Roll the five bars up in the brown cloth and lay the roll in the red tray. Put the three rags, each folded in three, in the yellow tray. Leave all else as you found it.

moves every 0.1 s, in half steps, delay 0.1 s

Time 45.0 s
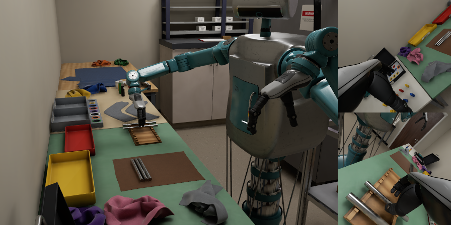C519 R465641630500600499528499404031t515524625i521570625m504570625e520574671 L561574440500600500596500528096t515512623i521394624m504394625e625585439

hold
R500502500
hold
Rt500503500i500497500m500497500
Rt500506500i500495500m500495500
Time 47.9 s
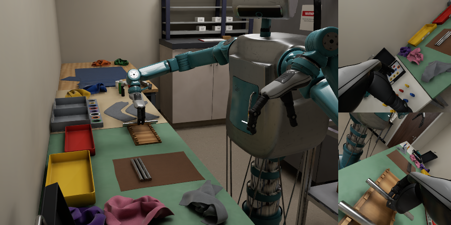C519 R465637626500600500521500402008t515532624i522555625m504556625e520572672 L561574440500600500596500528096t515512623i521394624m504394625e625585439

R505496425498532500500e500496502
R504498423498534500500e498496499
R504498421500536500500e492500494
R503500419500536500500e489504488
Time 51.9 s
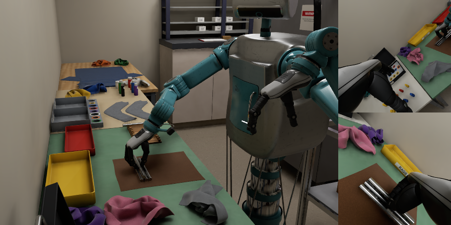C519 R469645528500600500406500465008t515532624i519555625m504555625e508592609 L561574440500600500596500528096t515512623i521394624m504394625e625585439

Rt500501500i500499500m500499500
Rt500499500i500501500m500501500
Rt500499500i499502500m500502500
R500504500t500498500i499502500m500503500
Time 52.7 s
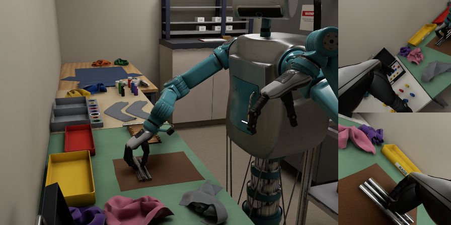C519 R469646528500600500406500466014t515529624i519559626m504559624e508592609 L561574440500600500596500528096t515512623i521394624m504394625e625585439

Rt500496500
hold
hold
hold
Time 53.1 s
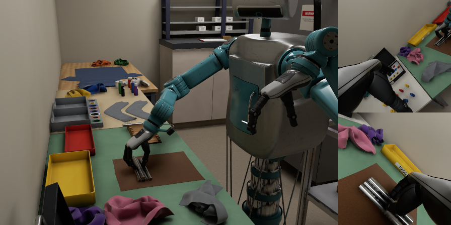C519 R469646528500600500406500466019t515527624i519560625m504561624e508592609 L561574440500600500596500528096t515512623i521394624m504394625e625585439

hold
Rt500502500m500499500
Rt500503500
Ri500499501m500499501
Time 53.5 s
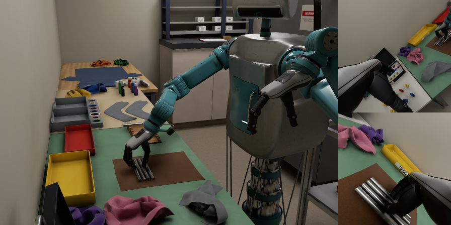C519 R469646528500600500406500466020t515525624i519560625m504561624e508592609 L561574440500600500596500528096t515512623i521394624m504394625e625585439

Rt500503500
hold
hold
Rt501502500i500500499
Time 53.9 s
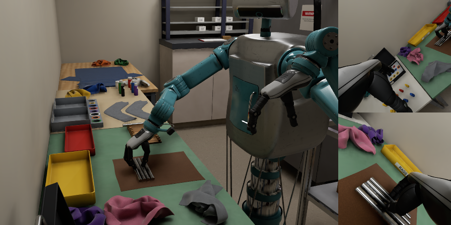C519 R469645528500600500406500465017t514527624i519559626m504559625e508592609 L562574440500600500596500528096t515512623i521394624m504394625e625585439

hold
hold
hold
R500498500t501501500i500501501m500502501
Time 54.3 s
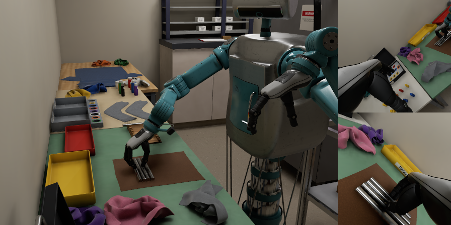C519 R469645528500600500406500465016t514528624i519559625m504559625e508592609 L562574440500600500596500528096t515512623i521394624m504394625e625585439

R500490502t501499500i500505501m500506501
R498474507500498500500i501506500m501509501
R497460513500494500500t500501500i502504500m500504500
R498460533500488500500t500496500i502506500m500506500e482478545
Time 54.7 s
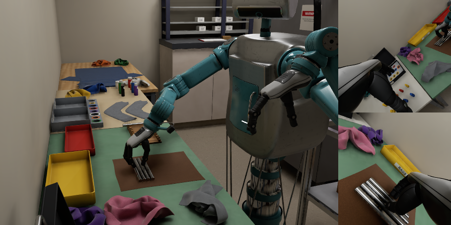C519 R470643529500600500406500465021t515528624i519563626m504564626e507591610 L561574440500600500596500528096t515512623i521394624m504394625e625585439

R497468554500480500500t500498500i501503500m500501500
R495480575500472500500t500495500i500505500m500504500
R494488588500466500500t500497500i500503500
R494494594500464498500t500498500
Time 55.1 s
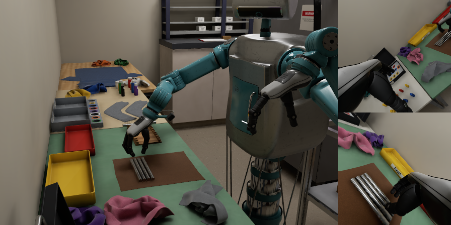C519 R469636540500600500412500452028t515525624i521568625m504568626e504587624 L561574440500600500596500528096t515512623i521394624m504394625e625585439

R492498596500464498500
R492500596500462500500e518466601
R495500598500462500500
R495498598501464498500
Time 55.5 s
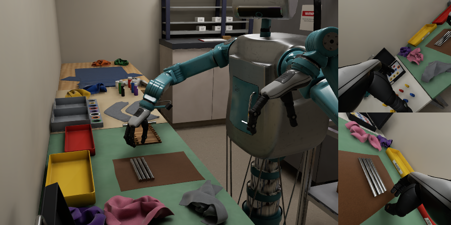C519 R467635560499600500429500430032t515523624i521571626m504570626e507582647 L561574440500600500596500528096t515512623i521394624m504394625e625585439

R493498598501464498500
R492498596500462498500
R493500598500462500500
R493500598500462500500
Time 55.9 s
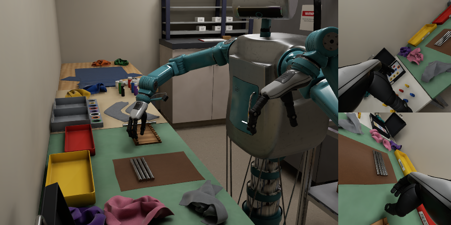C519 R466635581500600500450500413032t515523624i521571626m504570626e513575664 L561574440500600500596500528096t515512623i521394624m504394625e625585439

R493500598500462500500
R494500596500462498500
R494500596501462498500
R494498596502462500500
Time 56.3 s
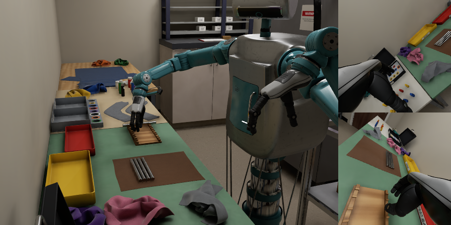C519 R465635603500600500476500403032t515523624i521571626m504570626e520571673 L561574440500600500596500528096t515512623i521394624m504394625e625585439

R494498596500462500500
R494500596500462500500
R494500596500462500500e495494497
R495502590502466500500e487494491
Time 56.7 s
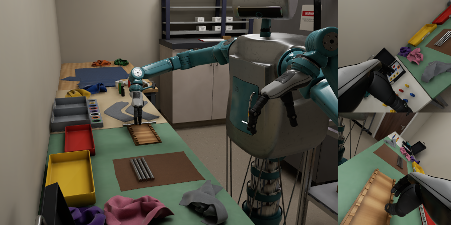C519 R463634624500600500504500400032t515523624i521571626m504570626e522571675 L561574440500600500596500528096t515512623i521394624m504394625e625585439

R494508578502470500500
R495520555502478500500
R497532532502486501500
R499542515
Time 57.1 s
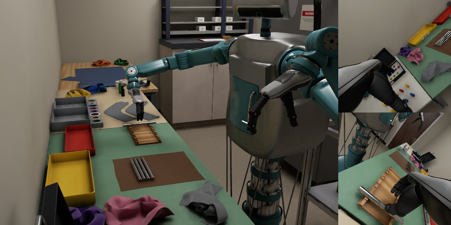C519 R462636640500600499525499403032t515523624i521571626m504570626e520571672 L561574440500600500596500528096t515512623i521394624m504394625e625585439

R499542504502498500500
R500528500
hold
hold
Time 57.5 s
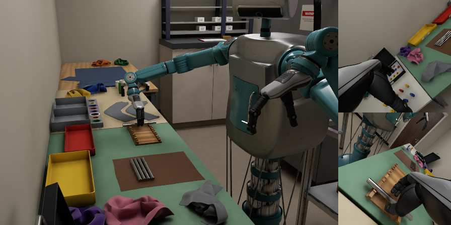C519 R462644642500600500528499404032t515523624i521571626m504570626e518575669 L561574440500600500596500528096t515512623i521394624m504394625e625585439

hold
hold
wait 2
R498498500
hold
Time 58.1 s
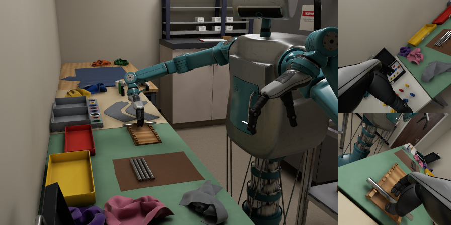C519 R462644642500600500528500404032t515523624i521571626m504570626e518575669 L561574440500600500596500528096t515512623i521394624m504394625e625585439

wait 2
Rt500506500i500494500m500494500
hold
Ri500494500m500494500
Rt500504500i500494500m500494500
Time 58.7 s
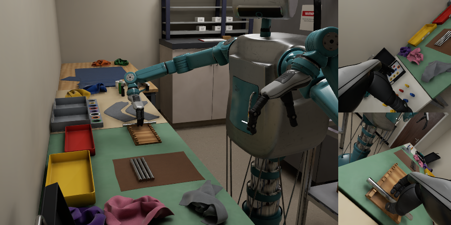C519 R462644642500600500528500404024t515527624i521566626m504566626e518574669 L561574440500600500596500528096t515512623i521394624m504394625e625585439

Rt500504500i500494500m500494500
Rt500504500i500494500m500494500
Rt500504500i500494500m500494500
Rt500504500i500494500m500496500
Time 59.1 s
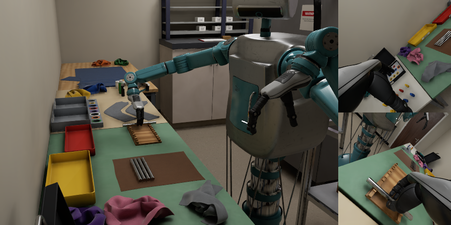C519 R462644642500600500528500404012t515532624i521560626m504559626e518574669 L561574440500600500596500528096t515512623i521394624m504394625e625585439

Rt500503499i500497499m500498499
Rt501511496i500493496m500496497
Rt502518493i499489494m500494496
Rt502520493i499488495
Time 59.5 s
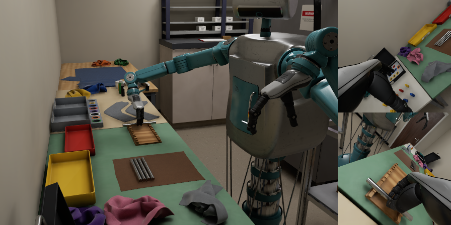C519 R462644642500600500528500404009t515533624i521557626m504557626e518574669 L561574440500600500596500528096t515512623i521394624m504394625e625585439

Rm501493497
hold
hold
R500496500
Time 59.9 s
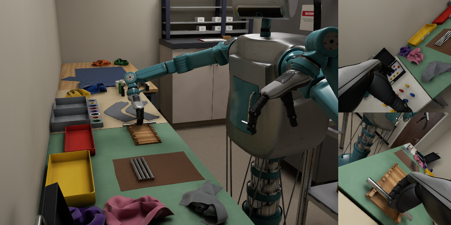C519 R462644642500600500528500404007t515535624i521556625m504557625e518574669 L561574440500600500596500528096t515512623i521394624m504394625e625585439

R502488500
R501476494500502500500
R501472487500506500500t501507498i500495499m500497499
R501470471500512500500t501505498
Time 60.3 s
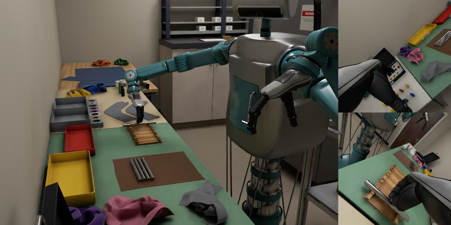C519 R462640641500600500527500404000t515543622i520552624m505551623e519573670 L561574440500600500596500528096t515512623i521394624m504394625e625585439

R503474452500518500500t501507498i500493498m500499500
R504484431500526500500t500498502i500499501m499499502
R505494419500532500500i500499501e509490512
R505498410498536500500t500500502
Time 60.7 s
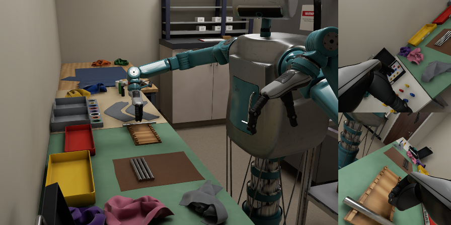C519 R463636629500600501511501401000t515541623i521552625m504551625e521571674 L561574440500600500596500528096t515512623i521394624m504394625e625585439

R505500408498538500500t500503501i500498500
R504500431498528500500t501505498i500495498m501498499
Rt501513495i499490496m501496498
R501500496t501513495
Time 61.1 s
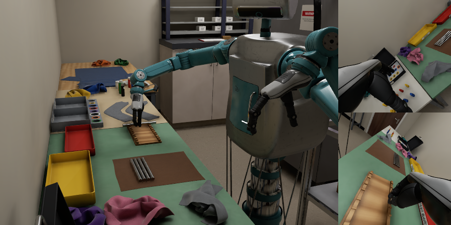C519 R464635613500600500489500401000t515541624i521551626m504550625e521571674 L561574440500600500596500528096t515512623i521394624m504394625e625585439

Rt501507498i499495498m500498499
R500500500t501503499i500497499m499500500
R500500500t501502499i500498499
R500500502t500498500i501502501m500504501
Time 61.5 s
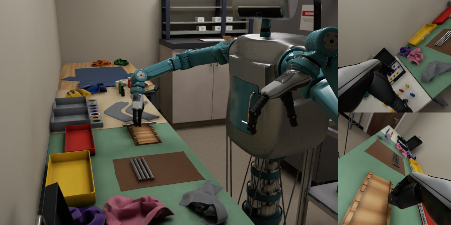C519 R464635613500600500489500401000t515542624i521551626m504549625e522571674 L561574440500600500596500528096t515512623i521394624m504394625e625585439

R500500508500496500500t500489500i501511501m500512501
R498500519500492500500t500482500i501517500m500514500
R499502529500488500500i500517499m500516500
R499502537500486500500m500511500
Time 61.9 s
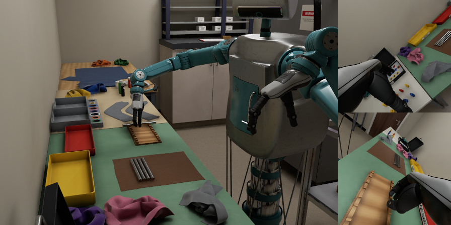C519 R464635616500600500493500400018t515529624i522563626m504561625e522571674 L561574440500600500596500528096t515512623i521394624m504394625e625585439

R498500542500484500500
R496500544500484500500i499501500
R498500542500484500500
R498502542502482500500
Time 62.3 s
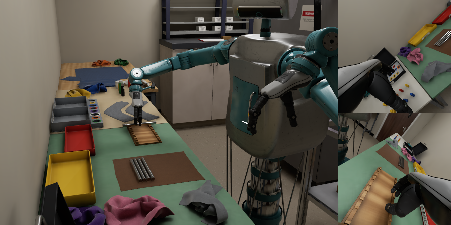C519 R463636625500600499505499400032t515523624i521571626m504570625e522571675 L561574440500600500596500528096t515512623i521394624m504394625e625585439

R498502544502482500500
R496500544500484500500
R496500542500484500500
R497504538500484500500
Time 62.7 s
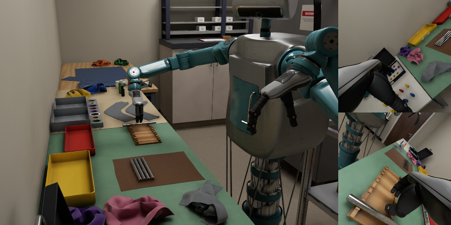C519 R463636634500600500517500401032t515523624i521570626m504570625e521571674 L561574440500600500596500528096t515512623i521394624m504394625e625585439

R498508535502486500500
R498516527502488500500
R498526519
R500538510500496500500
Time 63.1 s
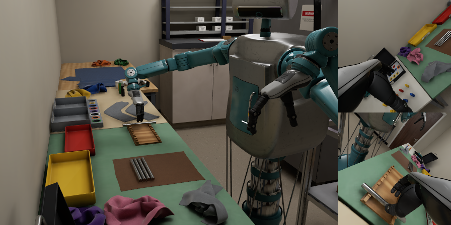C519 R462638641500600500527500404032t515523624i521570626m504570625e519572672 L561574440500600500596500528096t515512623i521394624m504394625e625585439

R501540504
R500526500
hold
hold
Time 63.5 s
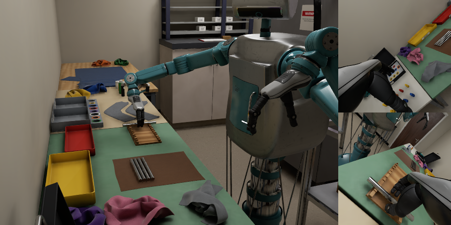C519 R462645642500600499528500404032t515523624i521570626m504570625e518576669 L561574440500600500596500528096t515512623i521394624m504394625e625585439

R500500500
Rt500502500i500497500m500498500
Rt500504500i500494500m500495500
Rt500504500
Rt500504500i500494500m500495500
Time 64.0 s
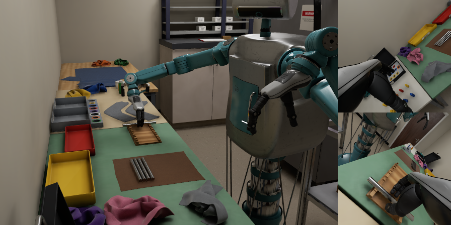C519 R462645642500600500528500404026t515525624i521566626m504567625e518576669 L561574440500600500596500528096t515512623i521394624m504394625e625585439

Rt500503500i500494500m500495500
Rt500503501i500494500m500495500
Rt500503501i500494500m500495500
Rt500504500i500494500m500495500
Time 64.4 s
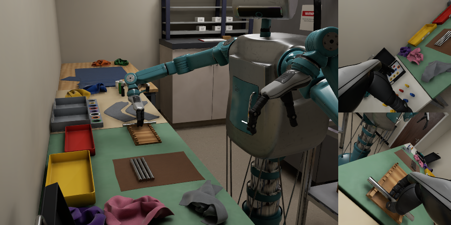C519 R462645642500600500528500404016t515529625i521559626m504561625e518576669 L561574440500600500596500528096t515512623i521394624m504394625e625585439

Rt500506500m500495500
Rt500506500i500499500m500495500
Rt500504499i500495498m500499499
Rt501511496i499490496m501497498
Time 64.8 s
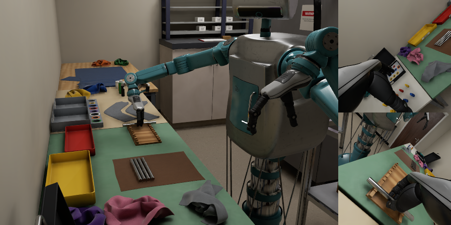C519 R462645642500600500528500404011t515532625i521557626m504557626e518576669 L561574440500600500596500528096t515512623i521394624m504394625e625585439

Rt502518493i499486494m501494496
Rt502521492i499485494
Rt502520493m500494497
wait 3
R500496500
R500490500
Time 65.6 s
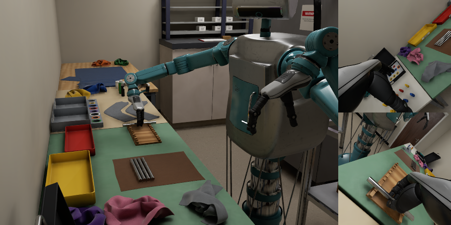C519 R462645642500600500528500404008t515533624i521556626m504557625e518576669 L561574440500600500596500528096t515512623i521394624m504394625e625585439

R500478500
R500468498
R500462490500504500500e503478514
R501466477500508500500
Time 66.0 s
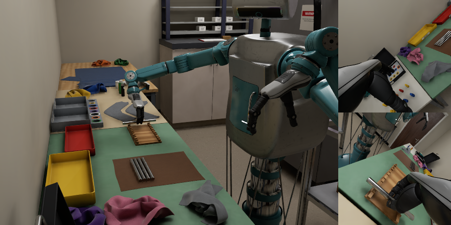C519 R462641642500600500528500404008t515533624i522556626m504557625e519574670 L561574440500600500596500528096t515512623i521394624m504394625e625585439

R502476456500518500500
R505486435500526500500
R506494420500532500500
R506498412500534500500
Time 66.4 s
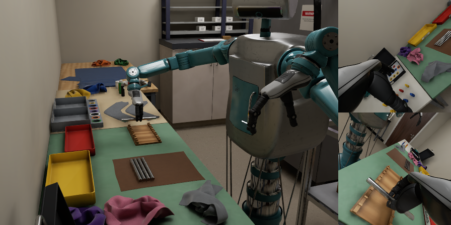C519 R463636633500600500516501401008t515533624i522556626m504557625e521571674 L561574440500600500596500528096t515512623i521394624m504394625e625585439

R505500408498536500500
R505500408498536500500e495498497
R507498408498536500500e490496492
R505498408498536500500
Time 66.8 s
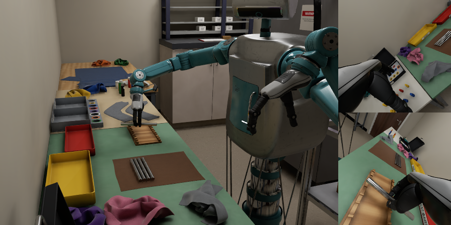C519 R464636614500600501490501401008t515533624i522556626m504557625e521571674 L561574440500600500596500528096t515512623i521394624m504394625e625585439

R505498408498536500500
R507500408500536500500
R507500408500538500500
R505500408498538500500
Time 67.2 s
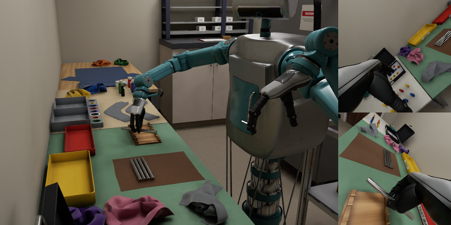C519 R465636594500600501464501407008t515533624i522556626m504557625e517572669 L561574440500600500596500528096t515512623i521394624m504394625e625585439

R505498408498536500500
R507498408498536500500
R505498408500538500500
R505500410500538500500
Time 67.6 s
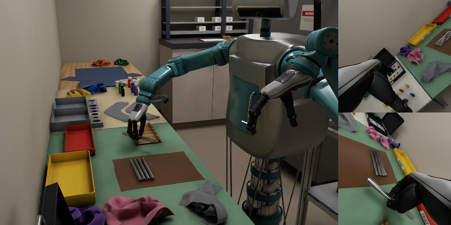C519 R466636574500600500440500420008t515533624i522556626m504557625e511577658 L561574440500600500596500528096t515512623i521394624m504394625e625585439

R505500410500536500500e474528416
R505500408500536500500e478526409
R505498408500536502500e482524401
R507500410500536502500e490522398
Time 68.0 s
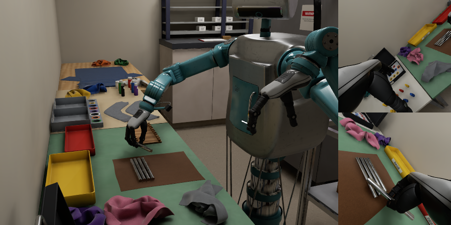C519 R467636554500600500421501439008t515533624i522556626m504557625e505584640 L561574440500600500596500528096t515512623i521394624m504394625e625585439

R506502414500536500500e496516396
R505504419498534500500e502512399
R505508433500526502500
R505514452500518502500
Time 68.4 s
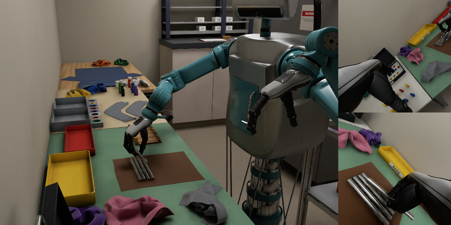C519 R468637536500600500408500462008t515533624i522556626m504557625e504587618 L561574440500600500596500528096t515512623i521394624m504394625e625585439

R503520470500512500500
R501524485500506500500t503520493
R499526494
R500524500
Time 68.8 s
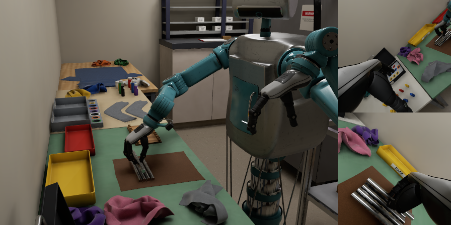C519 R469641528500600501404500471008t515533624i522556626m504557625e506590608 L561574440500600500596500528096t515512623i521394624m504394625e625585439

R500516500
R500508500498500500500
hold
hold
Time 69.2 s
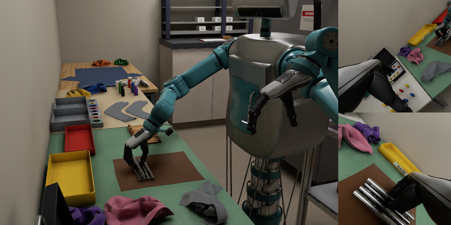C519 R469645528500600500404500471008t515533624i522556626m504557625e507591607 L561574440500600500596500528096t515512623i521394624m504394625e625585439

hold
R500502500500502500500
R500504500500504500500
hold
hold
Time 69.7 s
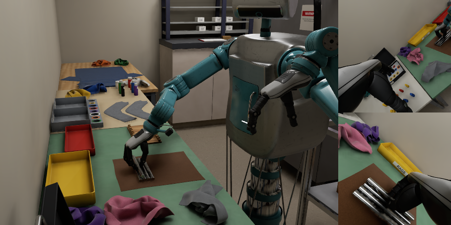C519 R469646528500600500404500473008t515533624i522556626m504556624e508592607 L561574440500600500596500528096t515512623i521394624m504394625e625585439

hold
hold
R500502500t503515495i499489496m500496499
Rt501505499i500496499m500499500
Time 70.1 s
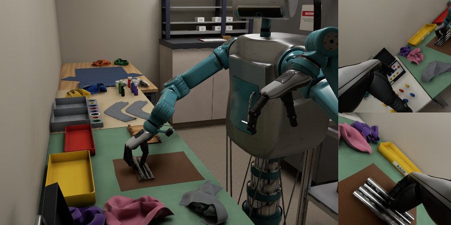C519 R469646528500600500404500473008t515533624i522556626m504556624e508592607 L561574440500600500596500528096t515512623i521394624m504394625e625585439

Rt500499500i500501500m500501500
Ri500501500
Rt500499500i500502500m500502500
Rt500498500i500502500m500503500
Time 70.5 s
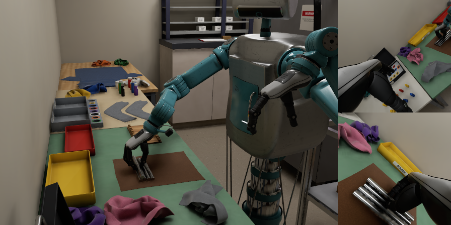C519 R469646528500600500404500473012t515531625i522557626m504558624e508592607 L561574440500600500596500528096t515512623i521394624m504394625e625585439

hold
Ri500501499
Rt500498499
Rt500497500
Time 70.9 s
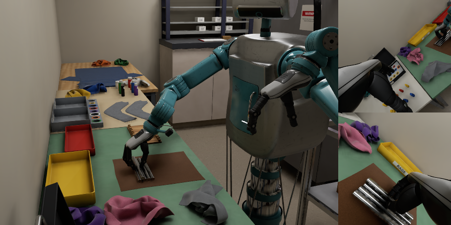C519 R469646528500600500404500473015t515530624i522559626m504560624e508592607 L561574440500600500596500528096t515512623i521394624m504394625e625585439

Rt499497500
Rt499499500
hold
hold
